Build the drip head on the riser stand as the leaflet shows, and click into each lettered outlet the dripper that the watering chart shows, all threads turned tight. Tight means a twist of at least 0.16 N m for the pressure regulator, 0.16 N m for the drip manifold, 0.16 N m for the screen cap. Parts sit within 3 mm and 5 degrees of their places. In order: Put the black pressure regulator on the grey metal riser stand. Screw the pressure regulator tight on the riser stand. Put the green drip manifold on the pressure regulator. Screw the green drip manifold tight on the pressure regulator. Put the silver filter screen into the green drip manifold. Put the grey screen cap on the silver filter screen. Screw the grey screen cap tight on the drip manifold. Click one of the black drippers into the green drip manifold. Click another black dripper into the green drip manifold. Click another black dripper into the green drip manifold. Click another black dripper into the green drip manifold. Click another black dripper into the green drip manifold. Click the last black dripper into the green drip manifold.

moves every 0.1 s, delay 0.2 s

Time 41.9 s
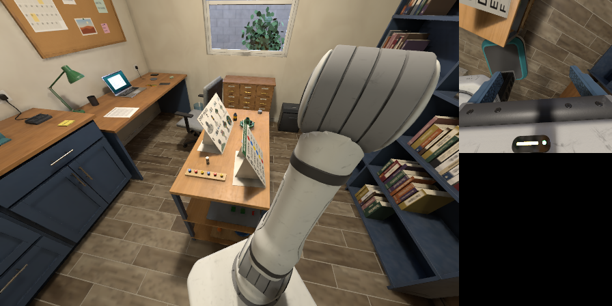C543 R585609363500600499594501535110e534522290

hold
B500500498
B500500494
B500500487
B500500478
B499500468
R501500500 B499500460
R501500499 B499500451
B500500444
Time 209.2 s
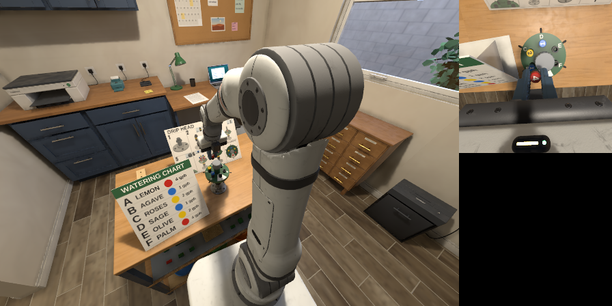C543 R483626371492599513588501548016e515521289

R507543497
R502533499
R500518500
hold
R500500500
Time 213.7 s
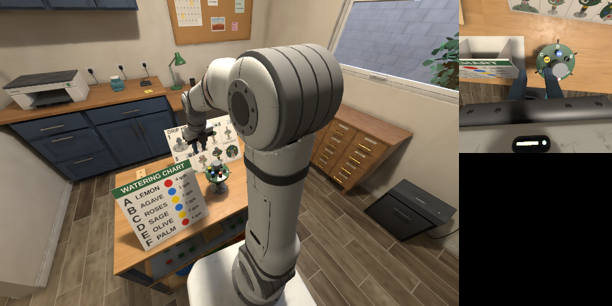C543 R465616373493599509578500563028e512521290

R445521507498487498500
R447525505498487499500
R449529503499487499500
R450532501499488499500
R451534498499488499500
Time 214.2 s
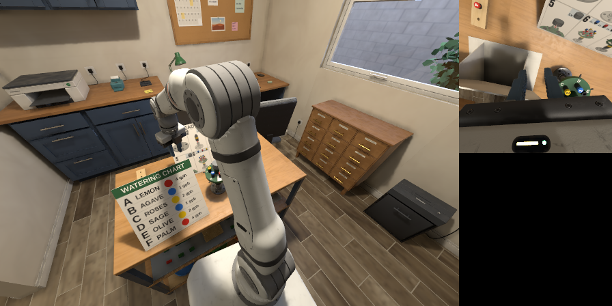C543 R437624377495600504562500579028e496529306

R452535496499489499500
R454535494499490499500
R454536492499490499500
R455537490500491499500
R456538488500492499500
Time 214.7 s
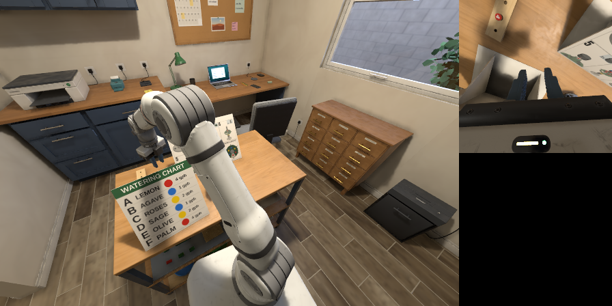C543 R413642376498600501545500589028e477541316

R457538486500493499500
R458540486499493500500
R461542487499494500500
R466544488500495500500
R476541492
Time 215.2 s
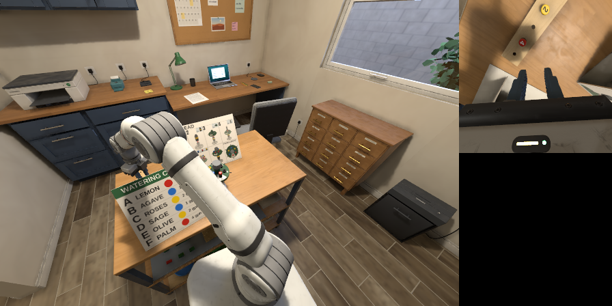C543 R391661370500600500532500595028e459557320

R485534495500498500500
R494519498
R498507499
hold
hold
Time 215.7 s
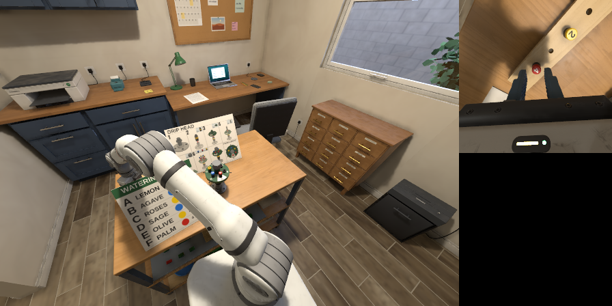C543 R382678366501600500528500596028e449571322

hold
R501508501
R502516502
R502520502
R500516501
R500510500
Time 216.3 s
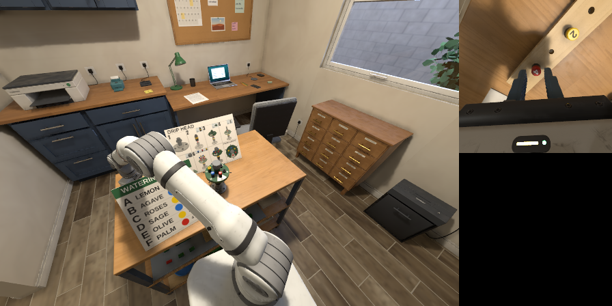C543 R382680367500600500528500596028e448573322

hold
hold
hold
hold
R500499499500500500483
hold
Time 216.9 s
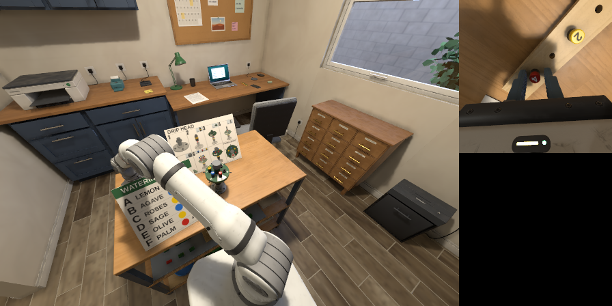C543 R382685367500600500528500596028e447575323

hold
R500500500
hold
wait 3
R500486500
R503472501
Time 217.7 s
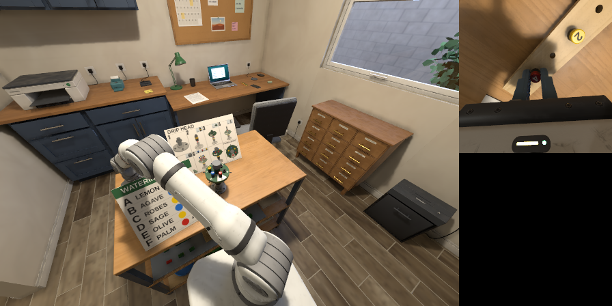C543 R382685367500600500528500596016e447575323

R515460504500499500500
R529458508500498500500
R538458512500498500500
R543461513500497500500
R545464514500497499500
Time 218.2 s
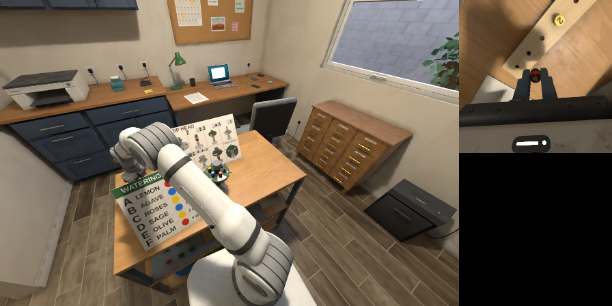C543 R390669369500600500527500596016e453565322

R546466514500497499500
R547467515500497499500
R548469515500497500500
R549471514500497500500
R550472513500496499500
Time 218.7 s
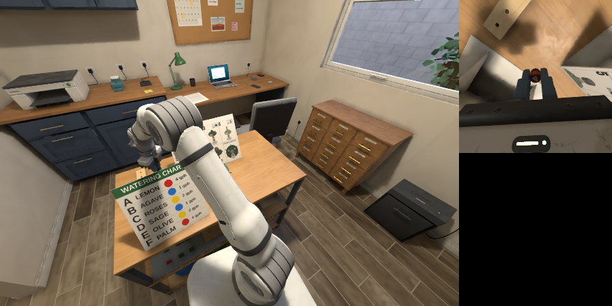C543 R413652376500600500522500598016e470548320

R551473512500496499500
R552474511500496499500
R553476509500497499500
R554476508500497499500
R554477505500497500500
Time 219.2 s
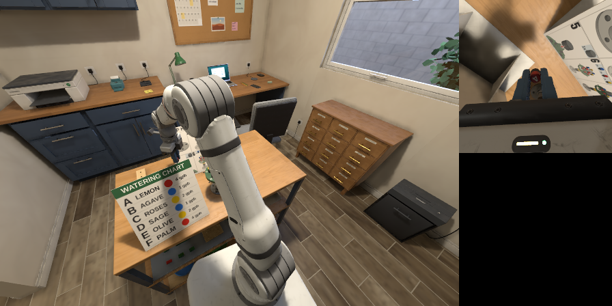C543 R438638382500600500515500599016e487536317

R554477502500496500500
R555478498500496499500
R555480495500497499500
R556485492500497499500
R555492489500496499500
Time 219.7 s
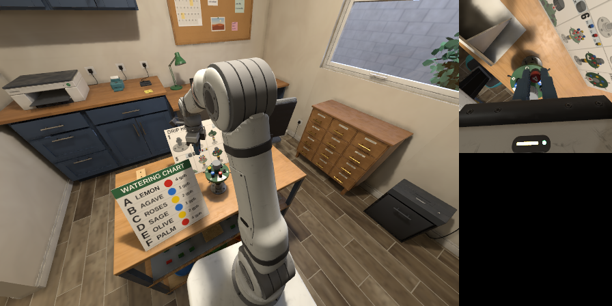C543 R466627383500600500509500600016e503528309

R551507486500496499500
R544523486500497499500
R531540489500497499500
R517548494
R507545497500498500500
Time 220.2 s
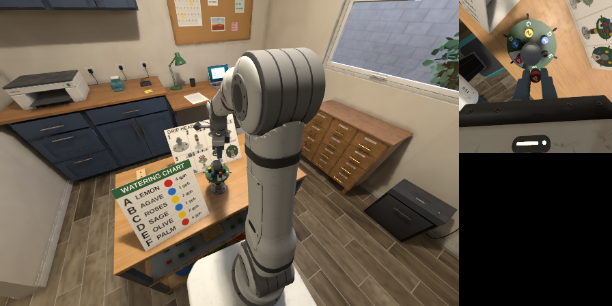C543 R491630377500600500503500600016e513523300

R502534499
R500518499
R500506500
R500500500
hold
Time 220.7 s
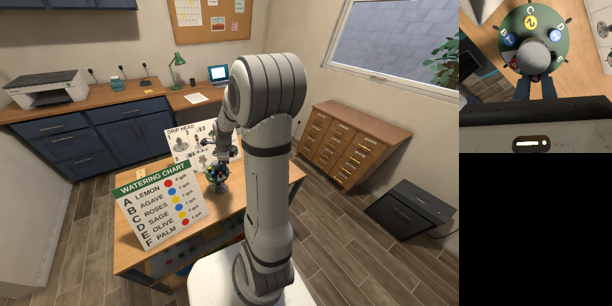C543 R494646375500600500501500600016e512526307

hold
R500501500
R500503500
R500504500
R499505500
R500505500
R500506500
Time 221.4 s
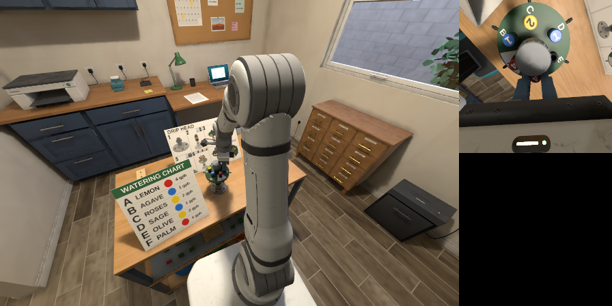C543 R494647375500600500501500600016e512526308

R500506500
R500506500
R500505500
R500508500
R500509500
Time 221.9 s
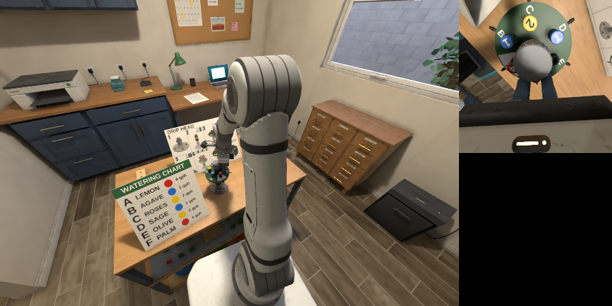C543 R494650376500600500501500600016e511527310

hold
hold
R500503500
R500499500
hold
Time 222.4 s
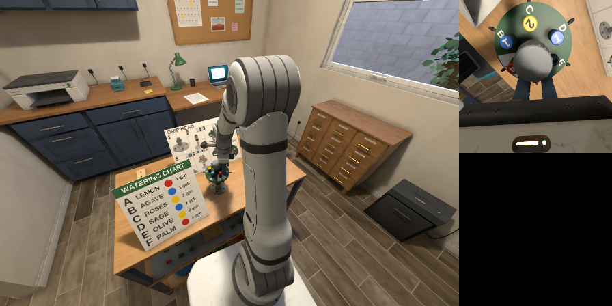C543 R494650376500600500501500600016e511527311

hold
R500498500500500500510
R500498500500500500508
hold
hold
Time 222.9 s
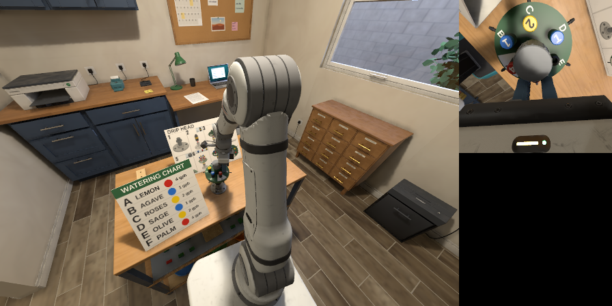C543 R494650375500600500501500600016e511527310

hold
hold
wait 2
R500487500500499500504
R499473500500498500500
R494457501500493500500
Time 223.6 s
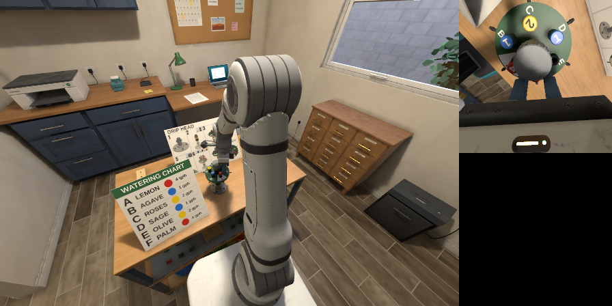C543 R494650375500600500501500600024e511527310

R487452504500487500500
R473457509500485500500
R461469513500485500500
R451485515499487500500
R446497516499489500500
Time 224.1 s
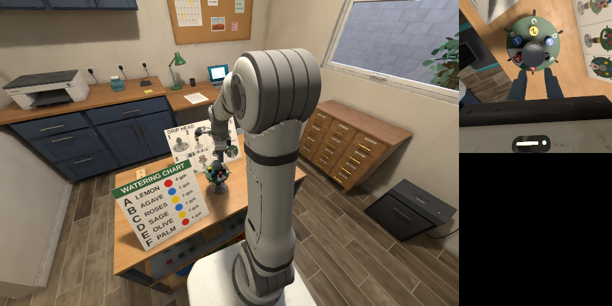C543 R488631378500600500486499599028e512524301

R445508514500491500500
R445513512501492500500
R446517510500493501500
R446519508500493501500
R446521506500493501500
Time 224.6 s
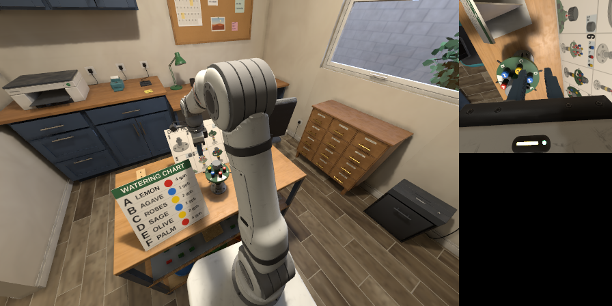C543 R462629385501600500468500595028e501529311

R446522503501494501500
R447523501500494501500
R447523500500494500500
R447523499500493500500
R447524497501493501500
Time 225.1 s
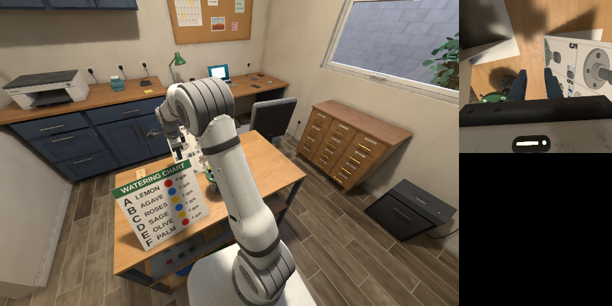C543 R435640388500600500457500590028e485539321

R448524496500494501500
R449525496500494501500
R449526496500494501500
R449527496501493501500
R450528496501493500500
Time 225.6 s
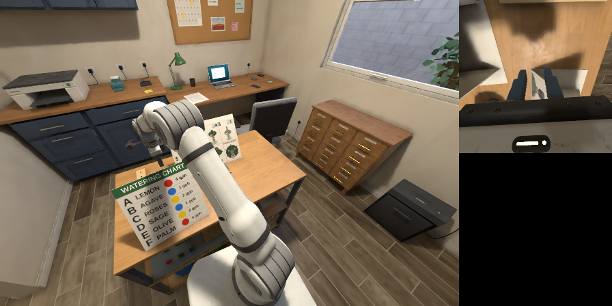C543 R409652386501600499447501585028e468554327

R451530496500493500500
R453532496500493501500
R456533497500493501500
R466531498500494501500
R477527499500495501500
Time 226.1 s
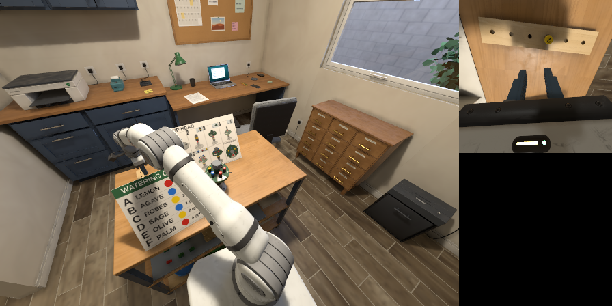C543 R384667385501600500437501578028e451576330

R489516500
R496506500
R499500500501499500500
hold
R500499500500500500500
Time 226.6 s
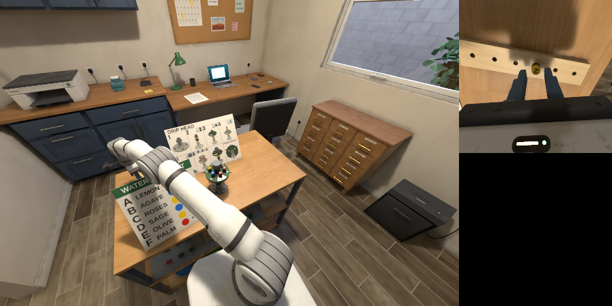C543 R373678384500600500432500573028e444592331

hold
hold
R501508500
R502517501
R502521501
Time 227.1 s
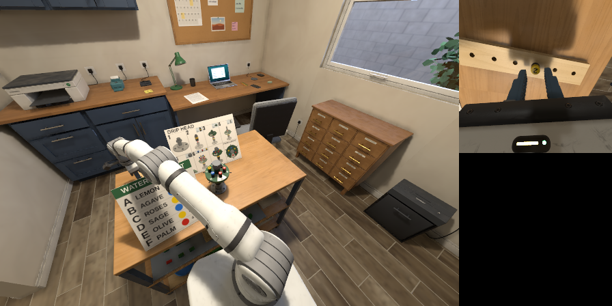C543 R373677384500600500431500573028e444592331

R500517501
R500510500
hold
hold
hold
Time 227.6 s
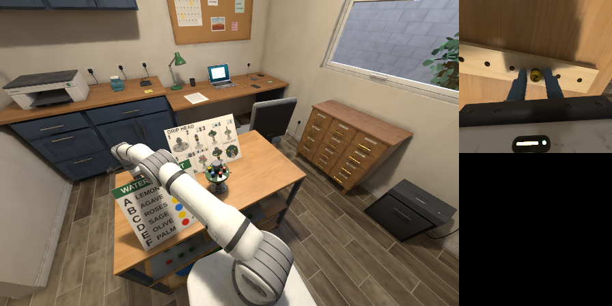C543 R373685385500600500431500573028e443596332

R500499500500500500483
hold
hold
hold
hold
hold
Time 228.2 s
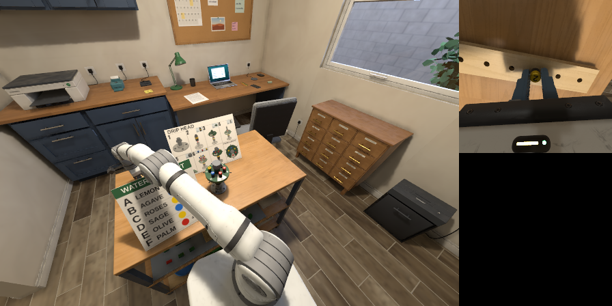C543 R373685385500600500431500573016e443596332

R500500499500500500495
hold
hold
R500500500
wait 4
R500486500
R503472500
R518462499500499500500
R536464499500498500500
R547466500500497500500
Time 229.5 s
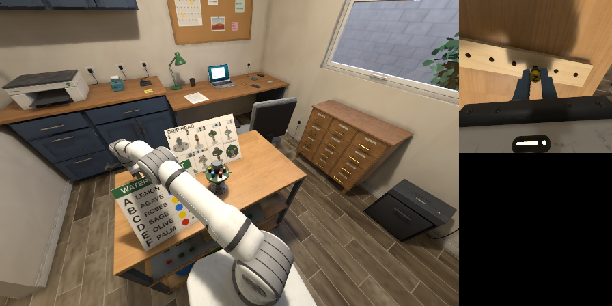C543 R374678385500600500431500573016e444592331

R551468501500497500500
R551471502500497499500
R552471503500497499500
R552472504500497499500
R553473505500497500500
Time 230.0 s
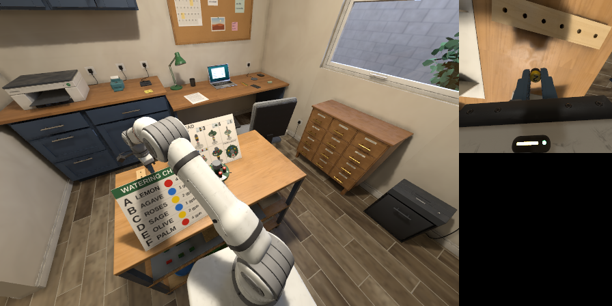C543 R398662385500600500428500569016e458565328

R554474506
R554475506499498499500
R553476506499497499500
R553477507500497499500
R554478508500497499500
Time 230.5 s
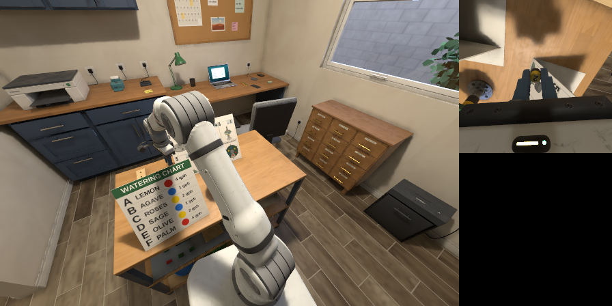C543 R424649387499600500425500566016e476547325

R555479507500497499500
R556481507500497499500
R557482506500497500500
R557484505500496500500
R557488503500496499500
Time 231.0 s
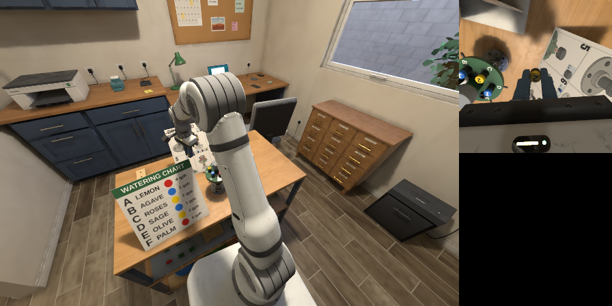C543 R452638391500600500421500562016e492536320

R558494499500495499500
R557501494500495499500
R550512485500495499500
R539523479500495499500
R523529483500496500500
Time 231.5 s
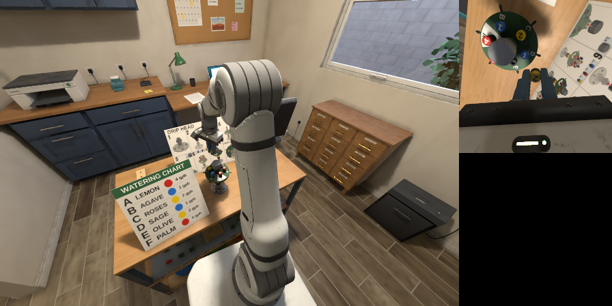C543 R481635390499600500417500555016e506530314

R510527491500498500500
R502517497
hold
hold
hold
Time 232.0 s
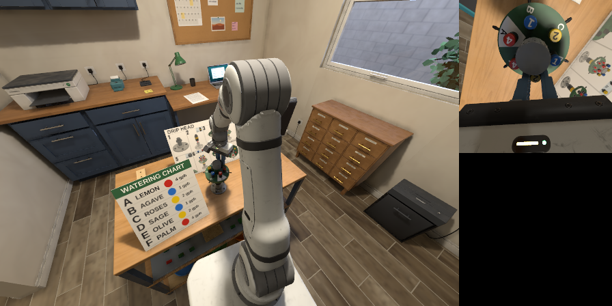C543 R489647383500600500414500551016e510529314

hold
R500501500
R500503500
R500505501
R500505501
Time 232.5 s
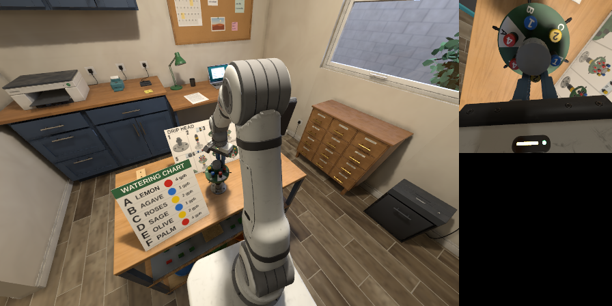C543 R489647383500600500414500551016e510529314

R500505500
R500506499
R500506499
R500506500
R500506500
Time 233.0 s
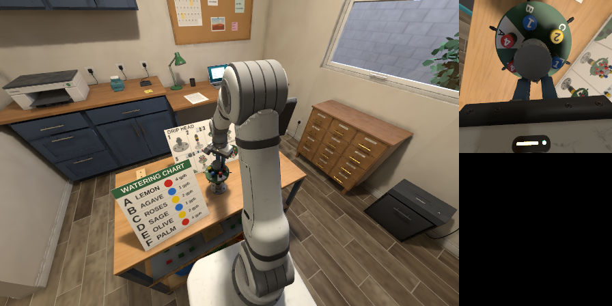C543 R489650384500600500414500551016e509530316

R500508500
R500509500
hold
hold
R500504500
R500500500
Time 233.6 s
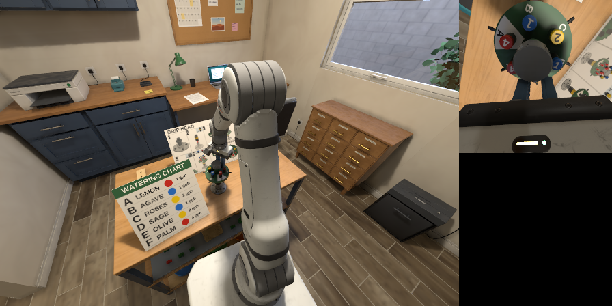C543 R489650384500600500414499551016e509530317

R500499500
hold
hold
R500499500500500500510
R500499500500500500508
hold
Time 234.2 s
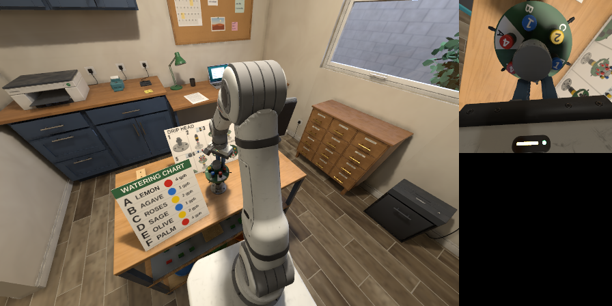C543 R489650384500600500414500551016e509530316

hold
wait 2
R500489500500500500504
R501476499
R501462499
R501454497
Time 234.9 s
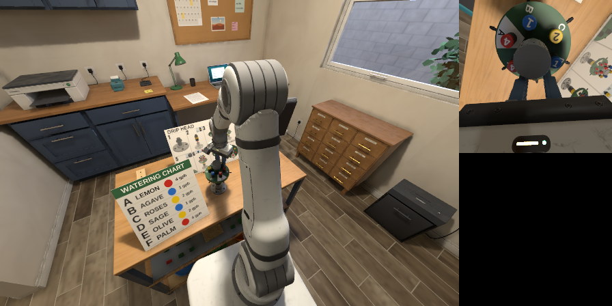C543 R489647384500600500414500551024e509530315

R501451495
R503451489
R506456480
R509463473
R509475471
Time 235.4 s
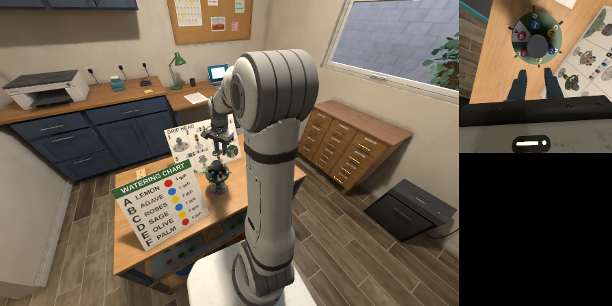C543 R490624381500600500414500551028e513524302

R508485474
R504494484
R502498494
hold
hold
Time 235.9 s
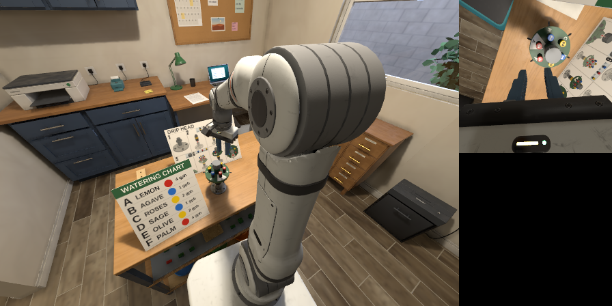C543 R493615369500600500414500551028e518521287

hold
hold
hold
hold
hold
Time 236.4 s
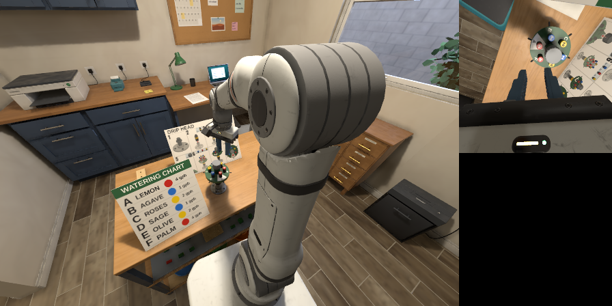C543 R494615369500600500414500551028e518521286

hold
hold
hold
hold
hold
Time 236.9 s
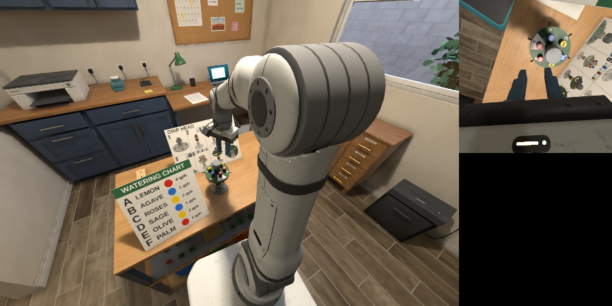C543 R494615369500600500414500551028e518521286

done
